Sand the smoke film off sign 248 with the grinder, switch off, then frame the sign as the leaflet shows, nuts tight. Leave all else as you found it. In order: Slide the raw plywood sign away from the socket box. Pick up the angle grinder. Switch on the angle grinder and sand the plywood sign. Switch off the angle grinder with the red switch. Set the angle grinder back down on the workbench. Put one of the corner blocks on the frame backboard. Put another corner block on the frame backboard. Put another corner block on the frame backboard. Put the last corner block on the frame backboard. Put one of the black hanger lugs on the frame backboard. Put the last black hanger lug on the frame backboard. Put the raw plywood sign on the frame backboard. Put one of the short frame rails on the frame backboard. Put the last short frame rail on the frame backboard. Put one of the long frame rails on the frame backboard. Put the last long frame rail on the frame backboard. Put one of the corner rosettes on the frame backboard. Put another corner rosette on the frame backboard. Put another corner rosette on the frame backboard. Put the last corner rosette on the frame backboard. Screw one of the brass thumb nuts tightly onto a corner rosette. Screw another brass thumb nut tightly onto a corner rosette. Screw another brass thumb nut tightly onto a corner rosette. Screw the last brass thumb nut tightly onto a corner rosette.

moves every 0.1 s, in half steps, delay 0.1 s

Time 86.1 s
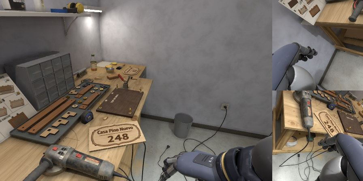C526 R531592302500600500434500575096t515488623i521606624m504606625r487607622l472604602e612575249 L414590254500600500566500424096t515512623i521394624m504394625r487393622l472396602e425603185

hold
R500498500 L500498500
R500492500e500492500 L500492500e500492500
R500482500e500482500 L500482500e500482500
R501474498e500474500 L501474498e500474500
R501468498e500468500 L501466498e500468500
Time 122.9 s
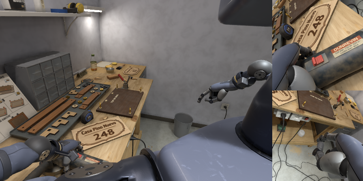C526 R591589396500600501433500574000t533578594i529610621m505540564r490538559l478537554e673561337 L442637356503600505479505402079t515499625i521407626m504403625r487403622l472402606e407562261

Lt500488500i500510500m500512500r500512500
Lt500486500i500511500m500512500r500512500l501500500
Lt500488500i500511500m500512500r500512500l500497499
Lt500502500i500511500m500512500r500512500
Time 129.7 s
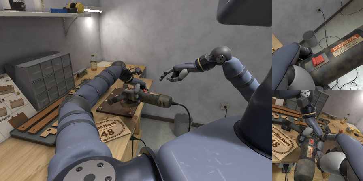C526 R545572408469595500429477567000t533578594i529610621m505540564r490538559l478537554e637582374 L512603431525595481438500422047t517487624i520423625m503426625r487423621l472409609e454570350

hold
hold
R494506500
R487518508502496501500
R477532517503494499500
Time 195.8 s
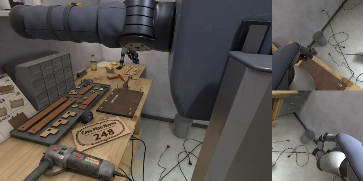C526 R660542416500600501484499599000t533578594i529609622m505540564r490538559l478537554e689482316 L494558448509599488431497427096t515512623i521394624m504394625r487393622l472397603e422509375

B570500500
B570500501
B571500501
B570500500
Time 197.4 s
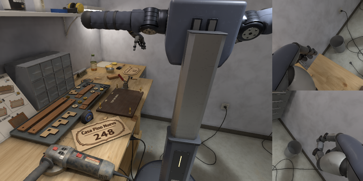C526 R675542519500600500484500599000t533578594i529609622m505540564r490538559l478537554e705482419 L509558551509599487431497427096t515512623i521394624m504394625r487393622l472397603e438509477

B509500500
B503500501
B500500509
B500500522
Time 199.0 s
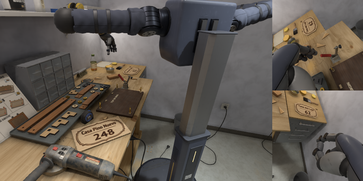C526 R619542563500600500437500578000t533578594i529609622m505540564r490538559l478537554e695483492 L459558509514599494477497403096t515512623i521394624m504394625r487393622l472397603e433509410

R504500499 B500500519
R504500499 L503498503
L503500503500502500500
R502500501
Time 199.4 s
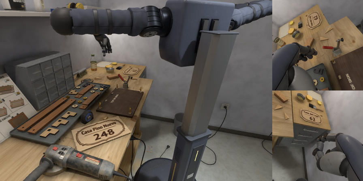C526 R611542565500600500432499574000t533578594i529609622m505540564r490538559l478537554e691482499 L455558501514599495483497401096t515512623i521394624m504394625r487393622l472397603e435509401

hold
hold
hold
hold
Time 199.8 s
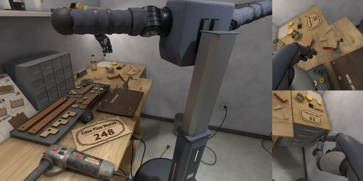C526 R611542565499600500432499574000t533578594i529609622m505540564r490538559l478537554e691482499 L455558502514599495482497402096t515512623i521394624m504394625r487393622l472397603e435509402

hold
hold
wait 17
Li499500500m500506501r500502500
Li497500500m500533495r500520501l500507503
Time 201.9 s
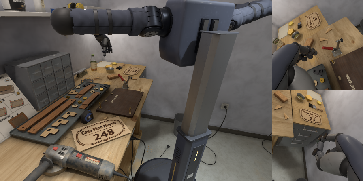C526 R611542565499600500432499574000t533578594i529609622m505540564r490538559l478537554e691482499 L455558502514599495482497402096t515512623i521394624m504394625r487393622l472397603e435509402

Li495500500m501556473r501552487l503534505
Li495501500m502552456r503563458l506560485
Li498501500m500528460r502542448l506554457
Li498499499m501508475r502515462l502527454
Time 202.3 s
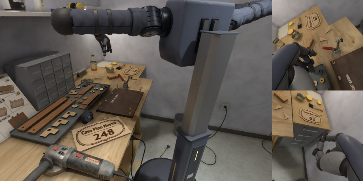C526 R611542565499600500432499574000t533578594i529609622m505540564r490538559l478537554e691482499 L455558502514599495482497402075t515512623i518396624m505448600r488445607l477434608e435509402

Lm501502492l501504473
Lm501500495r500500498l501499493
Lr500500496l501499496
Lm500500498r500500498l501500498
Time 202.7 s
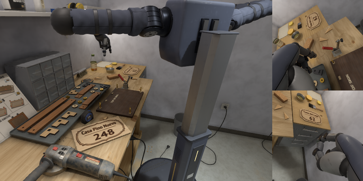C526 R611542565499600500432499574000t533578594i529609622m505540564r490538559l478537554e691482499 L455558502514599495482497402069t515512623i516399625m506457576r490460570l478462563e435509402

Lr500500498l500500498
Lr500500499l500500499
hold
Re502500501 Le500508500
hold
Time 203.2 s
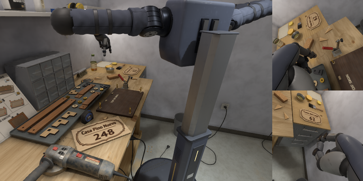C526 R611542565499600500432499574000t533578594i529609622m505540564r490538559l478537554e691482499 L455558502514599495482497402069t515512623i516399625m506457574r490460567l479461560e435509402

Re500500500 Le500512500
hold
Re500500500 Le500514500
hold
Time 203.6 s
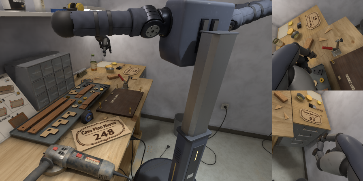C526 R611542565499600500432499574000t533578594i529609622m505540564r490538559l478537554e691482499 L455558502514599495482497402069t515512623i516399625m506457574r490460567l479461560e435511402

Le502520501
Le502528501
L502500501e503538503
Le506550508
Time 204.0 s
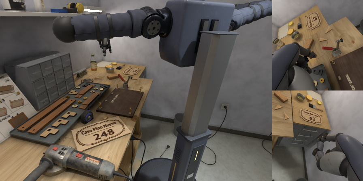C526 R611542565499600500433499574000t533578594i529609622m505540564r490538559l478537554e691482499 L455558502514599495482497402069t515512623i516399625m506457574r490460567l479461560e436517402

Le509566512
Le512576513
Le516580520
Le520582526
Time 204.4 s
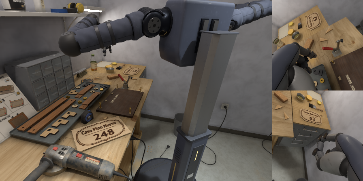C526 R611542565499600500432499574000t533578594i529609622m505540564r490538559l478537554e691482499 L455558502514599495483498402069t515512623i516399625m506457574r490460567l479461560e438529404

Le524578534
Le517550525
hold
hold
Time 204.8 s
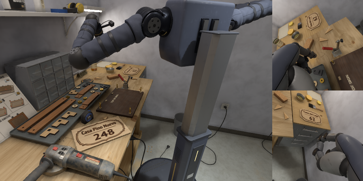C526 R611542565499600500432499574000t533578594i529609622m505540564r490538559l478537554e691482499 L455558502515599495483497402069t515512623i516399625m506457574r490460567l479461560e442544409

hold
hold
hold
R500480500 L491510488499494502500t499494501i499501500
R501468503 L481522476499484502500t499489502i499510500
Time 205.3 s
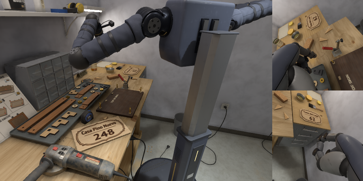C526 R611542565499600500432500574000t533578594i529609622m505540564r490538559l478537554e691482499 L455558501514599495483497401069t515512623i516399625m506457574r490460567l479461560e442544410

R506500508500502500500 L471532462501474503500t500490501
R511546517500504500500 L462542451501468503500t500493501
R513580524500504500500 L459546447501464504500t500495500
R514596526500504500500 L460546450498464506500t500495500i500503500r500500499
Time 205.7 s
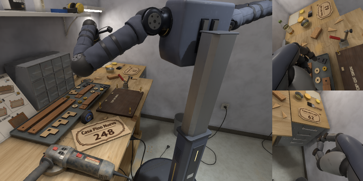C526 R613545568500600500434500575000t533578594i529609622m505540564r490538559l478537554e691483500 L447566492513599498504498400053t515501624i515409625m506457574r490460567l479461560e448548399

R517602529500504500500 L460546452499464504500t501489501i501511501m500500497r500500497l500500498
R515602529500504500500 L458546451499464504500t500499500i500499500m500500499r500499500l501500500
R514600526501504498500 L458548449499464504500i500496500m500500501l500500501
R515600524503506499500 L457548447498464506500m500500502r500500501l500500501
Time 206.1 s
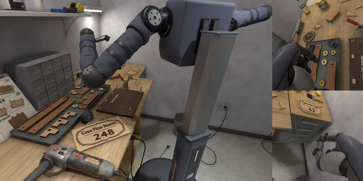C526 R616568574500600499436500577000t533578594i529609622m505540564r490538559l478537554e690491507 L438577481511599501532498405044t515494625i515413626m506457573r490460565l479461559e461556388

R515600524 L457550447498464506500
R515600524500504500500 L459552447499464504500
R514600526500504500500 L460554450499464504500
R514598526500504500500 L460554452497464503500
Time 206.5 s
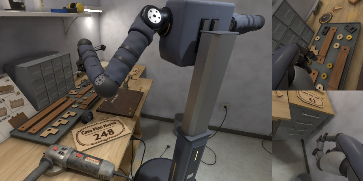C526 R619591580500600499439500579000t533578594i529609622m505540564r490538559l478537554e689505513 L429588469507600503557498418049t515497624i515409626m506457574r490460566l479461559e474562382

R510580519501504498500 L458556449497464503500
R506554513503504499500 L458558449496464505500
R504526506 L458560449496464505500
L458560449497464503500
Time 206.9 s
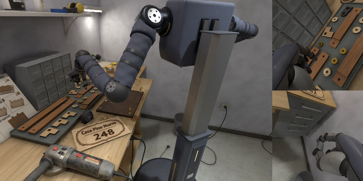C526 R622606583500600500441500581000t533578594i529609622m505540564r490538559l478537554e687518516 L419601458504600502578498437049t515497624i515409626m506456574r490460566l479461559e484567380

L457560449499464504500
R499500502 L457558449499464504500
L458558449497464503500
L461558454497466503500
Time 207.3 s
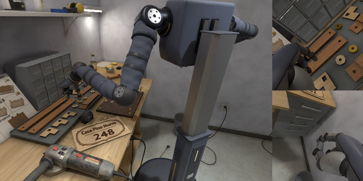C526 R622607583500600500441500581000t533578594i529609622m505540564r490538559l478537554e687519516 L410614446502600502592499461049t515497624i515409626m506456574r490460566l479461559e491572383

L473554469497476503500
L486544485497488503500
L496524494499496502500
L500506500
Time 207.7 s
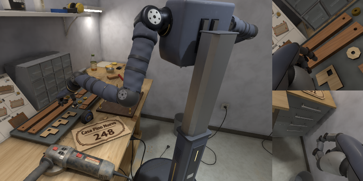C526 R622607584500600500441500581000t533578594i529609622m505540564r490538559l478537554e687519516 L405625440500600500597500476049t515497624i515409626m506456574r490460566l479461559e494576388

hold
hold
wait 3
R497498501
hold
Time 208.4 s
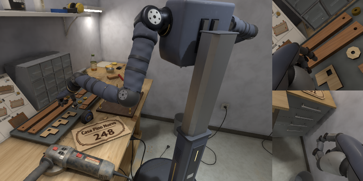C526 R622607584500600500441500581000t533578594i529609622m505540564r490538559l478537554e687519516 L405625440500600500597500475049t515497624i515409626m506456574r490460566l479461559e494577388

R497500501
hold
hold
L499510497
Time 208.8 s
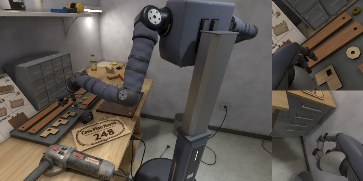C526 R621606584500600500441500581000t533578594i529609622m505540564r490538559l478537554e686519517 L405625441500600500597500475049t515497624i515409626m506456574r490460566l479461559e494577388

L499524497
L501538498500498500500
L501544496
L501538496
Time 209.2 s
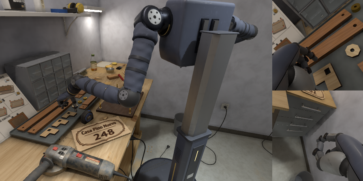C526 R621606584500600500441500581000t533578594i529609622m505540564r490538559l478537554e686519517 L405630440500600500597500476049t515497624i515409626m506456574r490460566l479461559e495578390

L501524498
L500518500
L500516500
hold
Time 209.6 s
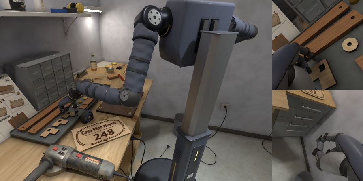C526 R621606584500600500441500581000t533578594i529609622m505540564r490538559l478537554e686519517 L405637440500600500597500476049t515497624i515409626m506456574r490460566l479461559e496579391

L500502500
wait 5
L501500498
hold
hold
hold
Lt500492500i500507500
Lt500488500i500511500
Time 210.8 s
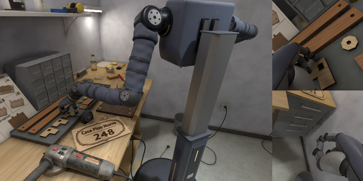C526 R621606584500600500441500581000t533578594i529609622m505540564r490538559l478537554e686519517 L405638439500600500597500476049t515497624i515409626m506456574r490460566l479461559e496579391

Lt500489500i500511500
Lt500499500i500500499
Lt500496500i500504500m500500498r500500499l500500499
Lt501492500i501509500m500500497r500500497l501500497
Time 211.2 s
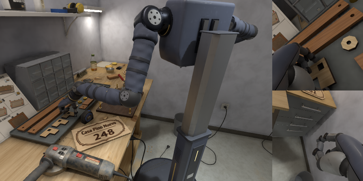C526 R621606584500600500441500581000t533578594i529609622m505540564r490538559l478537554e686519517 L405638439500600500597500476039t515490625i515415625m506456574r490460566l479461559e496579391

Lt501490499i501511500m500500497
Lt501488499i501512499m500500497r500500497l501499497
L500500500498500499500m500500497r500500497l501500498
Lt500488499i501512499m500500497r500500497l500500498
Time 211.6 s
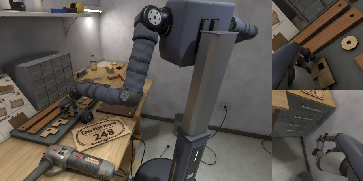C526 R621606584500600500441500581000t533578594i529609622m505540564r490538559l478537554e686519517 L405638439500600500597500476038t515490624i515416625m506456571r490460563l479461556e496579391

Lm500500497r500500497l500500498
L500496500m500500497r500500497l500500498
L500492500
L500486500m500500497r500499498l500499498
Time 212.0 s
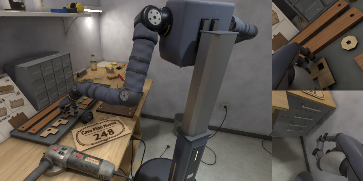C526 R621606584500600500441500581000t533578594i529609622m505540564r490538559l478537554e686519517 L405637440500600500597500476038t515489624i515416625m506456567r490460560l479460554e496579391

L500482500
L500472500
L500458500m500499498r499499499l500499499
L504446508
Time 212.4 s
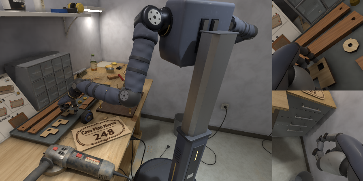C526 R621606584500600500441500581000t533578594i529609622m505540564r490538559l478537554e686519517 L405633440500600499597500476038t515489624i515416625m506456564r490460558l479459552e496578390

L514440522
L529452544r500499499
L544474568
L554488582
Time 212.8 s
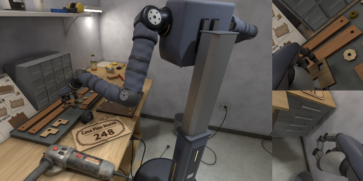C526 R621606584500600500441500581000t533578594i529609622m505540564r490538559l478537554e686519517 L408621445500600500597500476038t515489624i515416625m506455563r490459557l478459551e496578390

L557492586
L557494586
L557494586
L557496586e514518551
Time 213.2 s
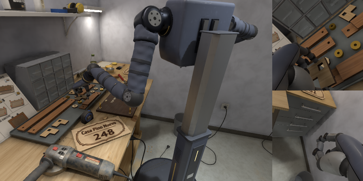C526 R621606584500600500441500581000t533578594i529609622m505540564r490538559l478537554e686519517 L421619463500600499597500476038t515489624i515416625m506455563r490458556l478459551e500584401

L557496586e494510536
L557498586e488508534
L556500583e483506536
L556502583501502498500e487506544
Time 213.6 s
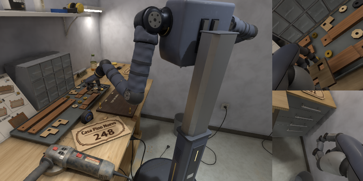C526 R621607584500600500441500581000t533578594i529609622m505540564r490538559l478537554e686519517 L433618483500600499597500476038t515489624i515416625m506455563r490458556l478459551e500587410

L556504583e482504547
L557504586e485504554
L555506585e482502557
L557506586e477498560
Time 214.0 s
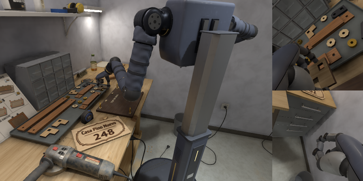C526 R621606584500600500441500581000t533578594i529609622m505540564r490538559l478537554e686519517 L446619501500600500597500476038t515489624i515416625m506455563r490458556l478459551e497588421

L557506586e478496562
L556506583e479492567
L556506583e479488571
L546512569e479486560
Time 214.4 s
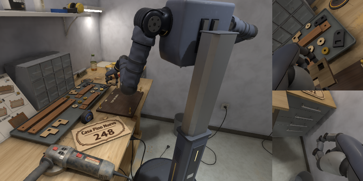C526 R621606584500600500441500581000t533578594i529609622m505540564r490538559l478537554e686519517 L459620521500600500597500476038t515489624i515417625m506455563r490458556l478459551e492587435

L528522542e477488534
L511522517e483492513
L503510503e492498504
hold
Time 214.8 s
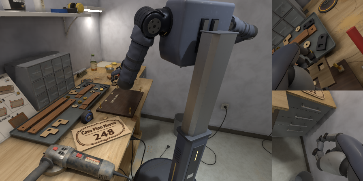C526 R621607584500600500441500581000t533578594i529609622m505540564r490538559l478537554e686519517 L466624531500600499597500476038t515489624i515417625m506455563r490458556l478459551e488584444

hold
hold
L507502522
L512502538499502502500e498490535
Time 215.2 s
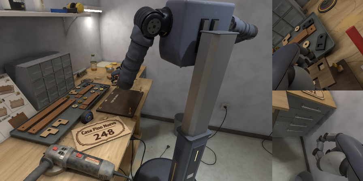C526 R621606584500600500441500581000t533578594i529609622m505540564r490538559l478537554e686519517 L466624531501600500597499476038t515489624i515417625m506455563r490458556l478459551e488584444

L511504529e488488528
L504510512e488492511
L501518503e495498502
L501524498
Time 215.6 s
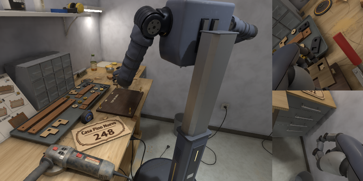C526 R621607584500600500441500581000t533578594i529609622m505540564r490538559l478537554e686519517 L468626537500600499597500475038t515489624i515417625m506455563r490458556l478459551e486582450

L498536499
L500544500
L500534500
L500518500
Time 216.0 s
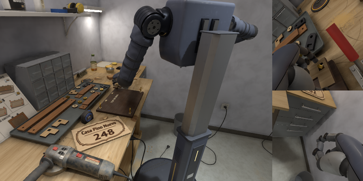C526 R621606584500600500441500581000t533578594i529609622m505540564r490538559l478537554e686519517 L468634537500600499597500475038t515489624i515417625m506455563r490458556l478459551e488583450

L500506500
hold
hold
L500506500
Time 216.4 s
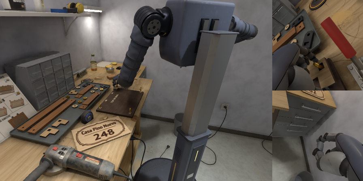C526 R621606584500600500441500581000t533578594i529609622m505540564r490538559l478537554e686519517 L468636537500600500597500475038t515489624i515417625m506455563r490458556l478459551e488583450

L500514500
L500516500
L498514499
hold
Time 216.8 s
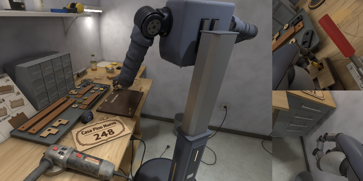C526 R621606584500600500441500581000t533578594i529609622m505540564r490538559l478537554e686519517 L468638537500600500597500475039t515490624i515417625m506455563r490458556l478459551e489583450

Lt502487499r500499499
hold
hold
L500502500t501494500i500505500
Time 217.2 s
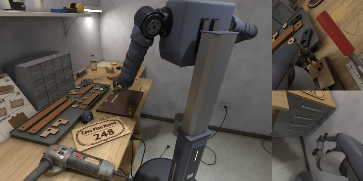C526 R621606584500600500441500581000t533578594i529609622m505540564r490538559l478537554e686519517 L468639537500600500597500475039t515490624i515417625m506455563r490458556l478459551e489583450

Lt499500500i500501500r500501500
Lt499502500i500499500
Lt499503500i500497500
Lt500504500i500496500
Lt500506500i500494500m500501503r500501502l500501501
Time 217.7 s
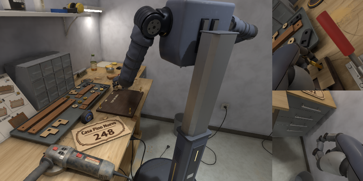C526 R621606584500600500441500581000t533578594i529609622m505540564r490538559l478537554e686519517 L468639537500600500597500475042t514492624i515415625m506455563r490458556l478459551e489583450

Lt500507500m500501506r500501504l501503503
Lt500506500r500501507l501502505
Lt501504500m500500506l500501503
L500500500m500500506r500501503l500500502
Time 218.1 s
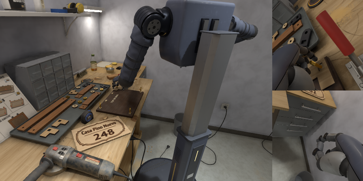C526 R621606584500600500441500581000t533578594i529609622m505540564r490538559l478537554e686519517 L468639537500600500597500475051t514499624i515409625m506456568r490460561l479461555e489583450

L500494500r500500502l500500502
L500482500r500500502
L498466499t500498500m500500501r500500502
L500450500r500500502l500500502
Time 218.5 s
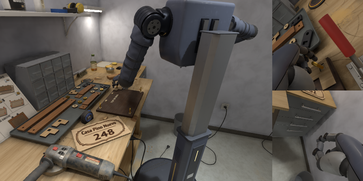C526 R621606584500600500441500581000t533578594i529609622m505540564r490538559l478537554e686519517 L468637537500600500597500475052t515500624i515409625m506456574r490460564l478461557e489583450

L497442497t500498500
L493442489e479496493
L483452471l501500501
L467466444
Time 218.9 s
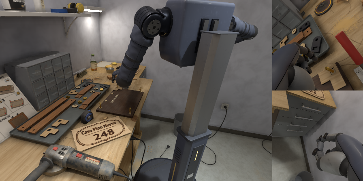C526 R621607584500600500441500581000t533578594i529609622m505540564r490538559l478537554e686519517 L467624535500600500597500475050t516498624i515409625m506457574r490460566l478461559e486583449

L455480423
L448490412
L446494407
L446494407e464478405
